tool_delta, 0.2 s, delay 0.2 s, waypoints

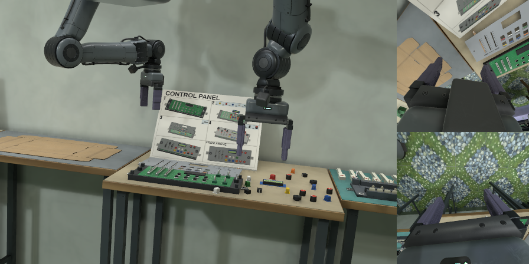R 167 205 1022, 0 100 0, -100 0 9, 94. L -169 186 1670, 0 100 0, 54 0 -84, 94. Base. Camera 401, 1 16 99, 100 -8 0

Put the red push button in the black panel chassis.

R500500500501500500500 L500500500500500500500 B507481648
